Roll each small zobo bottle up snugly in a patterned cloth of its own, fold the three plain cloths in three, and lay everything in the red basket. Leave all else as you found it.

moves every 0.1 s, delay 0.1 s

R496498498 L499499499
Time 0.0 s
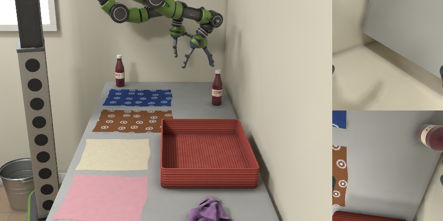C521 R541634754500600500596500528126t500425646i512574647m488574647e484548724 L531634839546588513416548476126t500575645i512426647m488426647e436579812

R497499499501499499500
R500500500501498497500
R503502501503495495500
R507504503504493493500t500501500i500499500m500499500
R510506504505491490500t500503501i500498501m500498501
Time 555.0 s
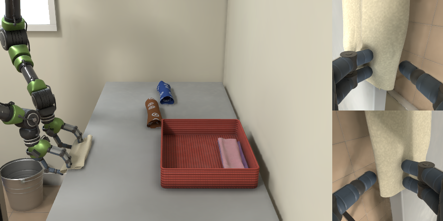C521 R405693596574567498567426499029t500478645i512524647m488525647e332591542 L405693649574567499433574501030t500522646i512475647m488475647e333591704

R502497500i500495500m500495500 L502497500i500506500m500505500
R502497500t500505500i500495500m500495500 L502496500t500495500i500506500m500505500
R503496500i500495500m500495500 L502496500i500506500m500505500
R503496500t500505500i500494500m500495500 L502496500t500495500i500506500m500505500
R503495500i500494500m500495500 L503495500i500506500m500505500
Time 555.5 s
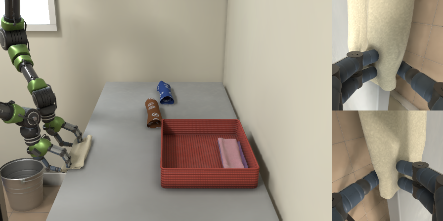C521 R405692596574567498567426499018t500484646i512519647m488519647e332591542 L405692649574567499433574501018t500516646i512481647m488480647e332591704

R502495500t500505500i500494500m500495500 L503495500t500494500i500506500m500505500
R502495500t500505500i500494500m500495500 L503495500t500494500i500507500m500506500
R502495500t500505500i500494500m500494500 L502495500t500494500i500507500m500506500
R502496500t500505500i500494500m500494500 Lt500494500i500507500m500506500
R501497500t500505500i500493500m500494500 L501497500t500494500i500508499m500506500
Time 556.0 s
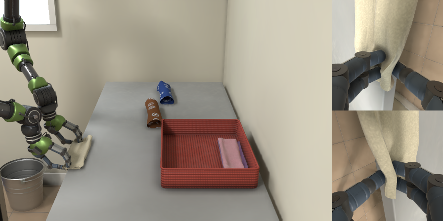C521 R406690596574567498567426499004t500491646i512511647m488512647e331591543 L407690649574567499433574501004t500509646i512489648m488488647e331591704

R500498500t500506499i500493499m500493499 Lt500493499i500509498m500507499
Rt500502499i500491498m500492499 L500498500t500497498i500505498m500507499
R500499500i500495498m500492499 Lm500508499
Rm500491498 Lt500494497i500506497m500507498
Rt500515493i500488494m500489494 Lt500483492i500514494m500511494
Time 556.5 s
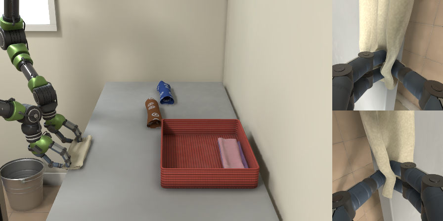C521 R407689596574567498567426499000t500491647i512507649m488508649e330591542 L407689649574567499433574501000t500509647i512492648m488493648e331591704

Rt500525487i500480490m500482490 Lt500473485i500521489m500518489
Rt500532480i500475486m500476486 Lt500467480i500526486m500524486
Rt500530481m500476486
Lt500470481
hold
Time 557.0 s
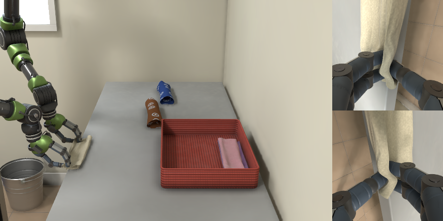C521 R407689596574567498567426499000t500493646i512505647m488507647e330591542 L407689649574567499433574501000t500506646i512492648m488493647e331591704

R500498499 L500498501
R499494499 L500494501
R499487499500500501500 L500487501500500501500
R500479500500500502500 L500479500500500502500
R502473500500500503500m500477487 L502473500500500503500
R506469500500500504500 L506469500500500504500
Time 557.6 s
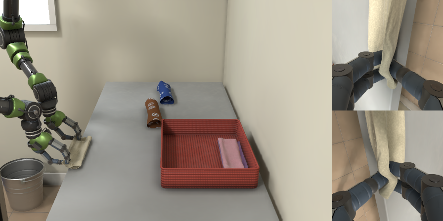C521 R407685596573568498568427499000t500493646i512505647m488506647e329590541 L407684649573568499432573501000t500506646i512492648m488493647e330590705

R509468500500500505500 L510467500500500505500
R513468499500500505500 L513467500500500505500
R515468499500500505500 L515468500500500505500
R517469499500500505500 L517469500500500505500
R518469499500500505500 L518470500500500505500
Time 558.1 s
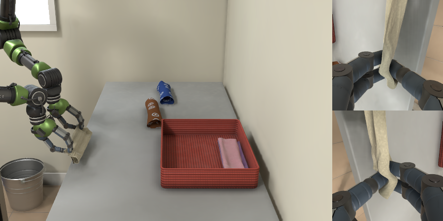C521 R411672596568573499573432499000t500493646i512505647m488506647e325589543 L411672649568573498427568501000t500506646i512492648m488493647e325589703

R520471499500500505500 L520471500501500505500
R521471499500500505500 L521471500501500505500
R523473499499500505500 L523472500501500505500
R523474499499500505500 L523474500500500505500
R525475499500500505500 L525475500500500505500
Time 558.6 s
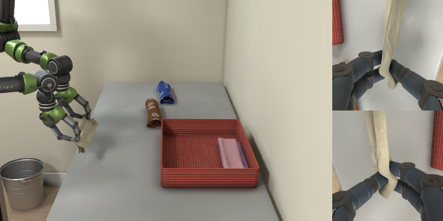C521 R419661596563578499578437499000t500493646i512505647m488506647e325591550 L419661649563578498422563502000t500505646i512492648m488493647e326591696

R526476499500501505500 L526476500500500505500
R527477499500501505500 L527477500500500505500
R527478499500500505500 L527478499500500504500
R527480499500500505500 L527480499501500504500
R524483499 L524483500501500504500
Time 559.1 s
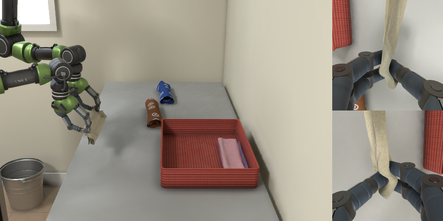C521 R428652596558582499582442498000t500493646i512505647m488506647e333594558 L428652648558582498418558501000t500505646i512492648m488493647e334595688

R520487499500500503500 L520487500
R513491499 L513491500500500502500
R507495500 L507495500
hold
hold
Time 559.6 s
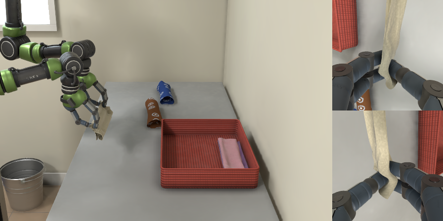C521 R436648596554584499584446498000t500493646i512505647m488506647e340596563 L436647648554584498416554502000t500505645i512493648m488493647e341596683

L499499500
hold
hold
hold
hold
hold
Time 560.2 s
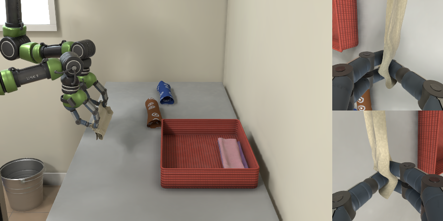C521 R436648596554584499584446498000t500493646i512505647m488506647e341596563 L436647648554584498416554502000t500505645i512493648m488493647e342596683

B505499500
B515498500
B526497500
R504501499 B536496500
B544494500
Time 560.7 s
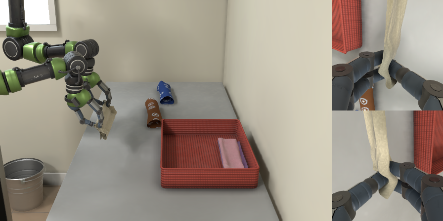C521 R440647595555584499584445498000t500493646i512505647m488506647e346596562 L440647648555584498417555502000t500505645i512493648m488493647e347596683

B551493500
B555493500
B558493500
B559492501
B558492501
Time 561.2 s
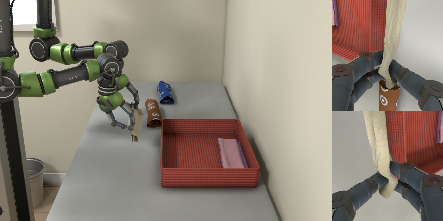C521 R472647591554584499584446498000t500493646i512505647m488506647e373596559 L472647644554584498416554502000t500505645i512493648m488493647e374596679

B554493500
B549494500
B543494500
B535495500
B525497500
